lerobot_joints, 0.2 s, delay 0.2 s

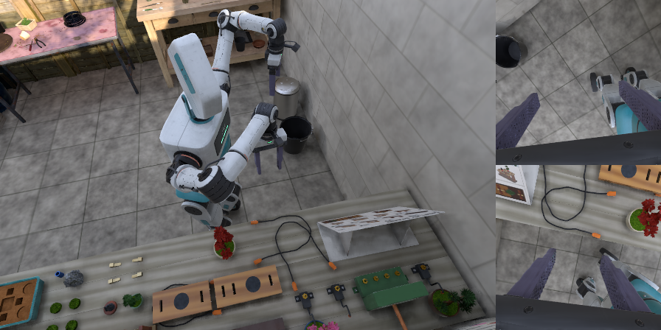R joints 135 26 -101 106 -55 98 -43, 362 -117 380, 7 -18 -98, -88 -47 2, 72. L joints 1 129 33 109 -41 101 -144, 309 314 441, 0 0 -100, 0 -100 0, 128. Torso joints 397. Base. Camera 464 -700 1273, -17 54 -83, 97 23 -6
{"right_j1.pos": 135.5, "right_j2.pos": 25.6, "right_j3.pos": -101.0, "right_j4.pos": 105.6, "right_j5.pos": -55.1, "right_j6.pos": 98.4, "right_j7.pos": -43.3, "right_grip.pos": 56, "left_j1.pos": 0.5, "left_j2.pos": 129.4, "left_j3.pos": 32.6, "left_j4.pos": 108.9, "left_j5.pos": -41.2, "left_j6.pos": 101.2, "left_j7.pos": -144.2, "left_grip.pos": 100, "t1.pos": 396.8, "forward.pos": 0.0, "left.pos": 0.0, "turn_left.pos": 0.0}

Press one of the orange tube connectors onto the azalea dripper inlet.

{"right_j1.pos": 137.3, "right_j2.pos": 28.6, "right_j3.pos": -110.4, "right_j4.pos": 110.0, "right_j5.pos": -60.7, "right_j6.pos": 94.3, "right_j7.pos": -21.0, "right_grip.pos": 45, "left_j1.pos": 0.6, "left_j2.pos": 129.4, "left_j3.pos": 32.6, "left_j4.pos": 108.9, "left_j5.pos": -41.2, "left_j6.pos": 101.3, "left_j7.pos": -144.2, "left_grip.pos": 100, "t1.pos": 396.8, "forward.pos": 0.0, "left.pos": 0.0, "turn_left.pos": 0.0}
